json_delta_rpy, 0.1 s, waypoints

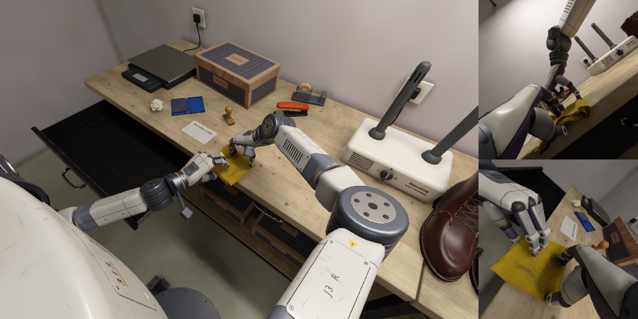R 580 96 915, 0 0 -100, 6 100 0, 68, tips 15 5 124, 21 88 126, 4 88 125, -9 33 67, -20 35 61. L 497 117 923, 75 -15 -64, -63 13 -77, 27, tips 15 -22 125, 23 -64 126, 7 -64 125, -10 -40 66, -22 -39 59. Base. Camera 166 -186 1510, 52 37 -77, 61 -79 3

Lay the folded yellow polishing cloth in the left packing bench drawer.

{"right": {"position": {"x": 0.7, "y": -0.8, "z": -4.0}, "rotation": {"roll": -0.4, "pitch": 0.1, "yaw": -0.3}, "grip": 0.70, "thumb": {"thumb_x": -0.5, "thumb_y": -0.2, "thumb_z": 0.0}, "index": {"index_x": -0.1, "index_y": -0.2, "index_z": 0.1}, "middle": {"middle_x": -0.2, "middle_y": 0.1, "middle_z": 0.3}, "ring": {"ring_x": -0.3, "ring_y": 0.3, "ring_z": -0.8}, "little": {"little_x": 0.6, "little_y": 0.2, "little_z": -0.3}}, "left": {"position": {"x": -2.8, "y": 0.4, "z": -6.0}, "rotation": {"roll": -0.3, "pitch": -0.2, "yaw": 0.0}, "grip": 0.07, "thumb": {"thumb_x": 0.0, "thumb_y": -10.8, "thumb_z": 0.1}, "index": {"index_x": 0.0, "index_y": 10.8, "index_z": 0.1}, "middle": {"middle_x": 0.0, "middle_y": 9.2, "middle_z": 0.1}, "ring": {"ring_x": 0.0, "ring_y": 0.0, "ring_z": 0.1}, "little": {"little_x": 0.3, "little_y": -0.1, "little_z": -0.6}}, "base": {"forward": 0.1, "left": 0.2, "turn_left": 0.0}}
